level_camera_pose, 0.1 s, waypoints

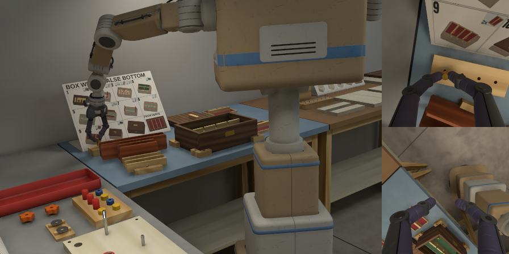R 502 308 1687, 1 100 0, -13 0 -99, 34, tips 0 -25 146, 0 25 147. L -407 495 1694, -15 98 14, 68 0 74, 7, tips 0 12 145, 0 -12 146. Base. Camera 1381, -2 27 96, 100 7 0
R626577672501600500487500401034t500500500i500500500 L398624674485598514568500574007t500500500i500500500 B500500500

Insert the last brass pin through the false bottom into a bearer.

R626577672500600500487500401034t500498501i500501500 L415617678487598515577500564000t500485493i500523488
